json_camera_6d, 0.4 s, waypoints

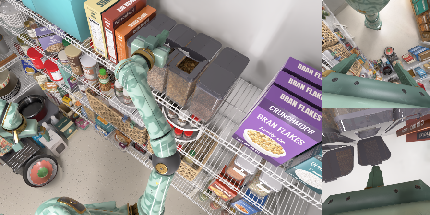R 12 -239 763, 47 -71 53, -88 -44 18, 0. L -499 124 894, -8 51 86, -98 9 -15, 110. Camera 2624, 8 -51 -86
{"right": {"position": [0.012, -0.239, 0.763], "rotation": [-0.108, 0.550, 0.828, -0.878, -0.443, 0.180], "gripper": 0.000}, "left": {"position": [-0.499, 0.124, 0.894], "rotation": [0.155, 0.854, -0.496, -0.985, 0.094, -0.147], "gripper": 0.110}}

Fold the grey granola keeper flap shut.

{"right": {"position": [-0.006, -0.199, 0.797], "rotation": [-0.143, 0.609, 0.781, -0.879, -0.440, 0.183], "gripper": 0.000}, "left": {"position": [-0.503, 0.124, 0.895], "rotation": [0.156, 0.854, -0.496, -0.985, 0.095, -0.146], "gripper": 0.110}}
